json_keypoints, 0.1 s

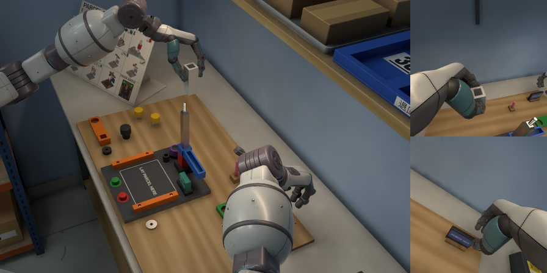R 864 -74 121, 8 0 -100, 100 1 8, 27, tips 22 34 153, 30 81 154, 6 82 154. L 771 369 304, 8 -49 -87, -100 -8 -4, 28, tips 21 -34 153, 30 -82 155, 6 -82 154. Base. Camera 268 -699 1057, 35 67 -65, 90 -44 3
{"right": {"points": [855.1, -74.2, 240.5, 841.0, -74.6, 119.1, 887.5, -74.3, 122.7], "thumb": [21.5, 34.3, 153.2], "index": [29.8, 81.1, 154.3], "middle": [5.9, 81.7, 154.4]}, "left": {"points": [761.6, 427.6, 407.7, 746.9, 366.6, 302.6, 794.8, 370.4, 304.7], "thumb": [21.1, -33.6, 153.1], "index": [30.1, -81.8, 154.7], "middle": [5.9, -82.4, 154.4]}, "base": [0.0, 0.0, 0.000]}

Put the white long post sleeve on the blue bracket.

{"right": {"points": [854.9, -74.4, 240.5, 840.7, -74.8, 119.0, 887.5, -74.5, 122.7], "thumb": [21.4, 34.0, 153.3], "index": [29.8, 81.4, 154.3], "middle": [5.9, 82.2, 154.3]}, "left": {"points": [737.9, 388.5, 440.2, 728.7, 327.1, 336.1, 762.1, 329.2, 337.4], "thumb": [25.1, -59.6, 145.1], "index": [29.5, -64.5, 149.6], "middle": [5.7, -73.9, 151.5]}, "base": [-0.1, 0.0, 0.000]}
